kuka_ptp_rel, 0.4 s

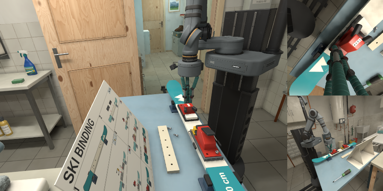R joints 45 -74 29 135 0 17 -121, 406 26 85, 1 2 -100, 62 79 3, 9. Torso joints 844. Base. Camera 960 476 471, -49 -75 -45, -81 58 -7

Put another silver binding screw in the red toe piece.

PTP_REL {A1 0.34, A2 -0.41, A3 0.46, A4 -0.22, A5 0.20, A6 -0.29, A7 0.02}
GRIP(0.0)
